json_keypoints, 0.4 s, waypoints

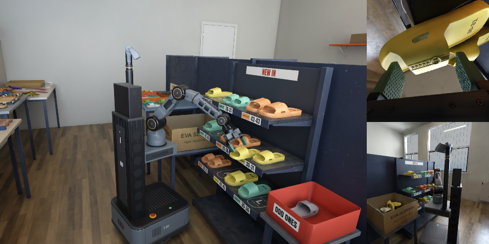R 285 -582 841, 20 -56 -81, 90 -22 37, 83. Base. Camera -833 -1420 1375, 60 75 -27, 78 -62 3
{"arm": {"points": [260.8, -514.6, 937.7, 238.3, -570.3, 821.8, 331.0, -592.7, 860.2]}, "base": [0.0, 0.0, 0.000]}

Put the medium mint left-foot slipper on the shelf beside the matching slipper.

{"arm": {"points": [217.9, -543.0, 943.8, 243.6, -576.0, 820.1, 322.8, -592.5, 883.7]}}
